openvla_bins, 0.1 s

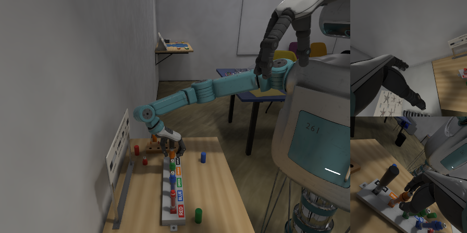R -12 158 930, 1 91 42, 100 -3 4, 33, tips 15 22 124, 24 71 125, 7 71 125. L 189 -90 380, 1 90 43, 85 -23 47, 96, tips 15 12 123, 21 -106 124, 4 -106 125. Base. Camera 1465, -1 -90 -43

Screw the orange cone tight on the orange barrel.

129 128 129 129 121 126 89 128 128 128 128 128 128 128 128 128 128 128 128 128 128 128 255 128 128 128 128 128 128 128 128 128 128 128 128
